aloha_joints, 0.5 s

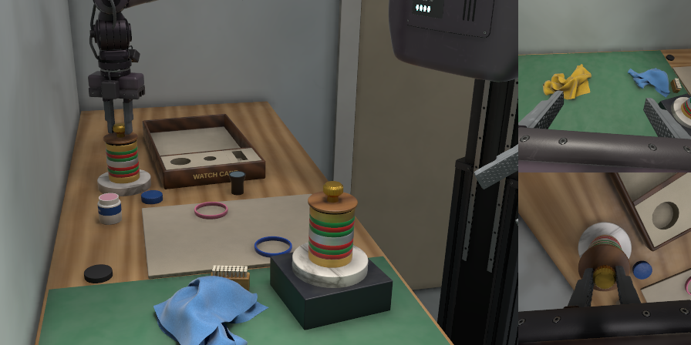R joints 51 76 -59 56 -80 -4 26, 404 -633 140, 0 0 -100, -66 75 0, 29. L joints -20 47 43 122 -74 2 -123, 458 331 323, 67 -51 -54, -61 -79 -1, 110. Torso joints 822. Base. Camera 1018 642 587, -57 -73 -37, -79 62 0
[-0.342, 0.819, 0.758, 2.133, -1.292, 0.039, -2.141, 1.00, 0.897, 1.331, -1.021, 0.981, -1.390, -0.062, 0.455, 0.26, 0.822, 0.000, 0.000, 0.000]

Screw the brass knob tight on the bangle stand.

[-0.342, 0.818, 0.758, 2.134, -1.292, 0.038, -2.141, 1.00, 0.826, 1.305, -0.892, 0.948, -1.426, -0.117, 1.488, 0.21, 0.822, 0.000, 0.000, 0.000]
